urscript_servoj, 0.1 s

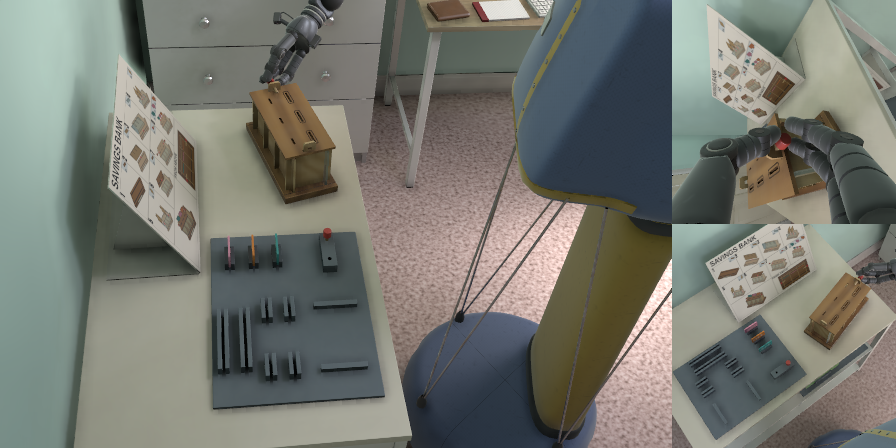R joints 71 74 -105 111 -4 16 -128, 715 -289 939, 44 78 -44, -7 -46 -88, 6, tips 0 -16 177, 15 10 177, -15 17 178. Torso joints 789. Camera 466 1281 2110, 3 -69 -73, -99 -10 6
servoj([1.2440, 1.2979, -1.8380, 1.9412, -0.0735, 0.2735, -2.2269])
rq_move(244)
set_thumb([0.000, -0.016, 0.177])
set_index([0.015, 0.010, 0.177])
set_middle([-0.015, 0.017, 0.178])
set_torso([0.789])

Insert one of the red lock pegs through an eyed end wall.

servoj([1.2402, 1.2951, -1.8372, 1.9476, -0.0709, 0.2650, -2.2274])
rq_move(255)
set_thumb([0.000, -0.011, 0.175])
set_middle([-0.015, 0.009, 0.176])
